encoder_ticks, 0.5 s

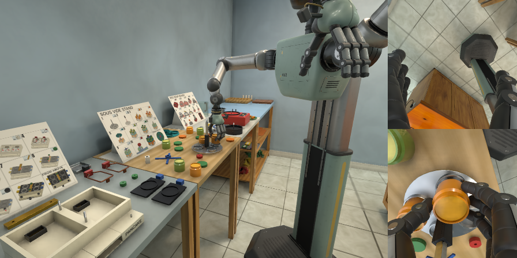R joints 90 60 -118 120 -66 -14 30, 395 -303 71, 0 -1 -100, -46 89 -1, 48, tips 0 -35 145, 23 21 147, 0 30 146, -23 21 146. L joints 8 137 6 119 -75 47 -145, 367 423 461, 0 0 -100, 0 -100 0, 126, tips 0 76 145, 23 -74 147, 0 -74 147, -23 -74 147. Torso joints 861. Base. Camera 793 860 466, -21 -94 -27, -97 22 -2
3074,2733,705,3417,1300,1887,2390,48,0,-35,145,23,21,147,0,30,146,-23,21,146,2137,3606,2116,3404,1192,2584,397,126,0,76,145,23,-74,147,0,-74,147,-23,-74,147,861,0,0,2048

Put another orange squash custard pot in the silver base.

3044,2722,700,3392,1327,1871,2373,33,0,-20,141,23,13,144,0,22,144,-23,13,144,2137,3606,2116,3404,1192,2584,397,126,0,76,145,23,-74,147,0,-74,147,-23,-74,147,861,0,0,2048
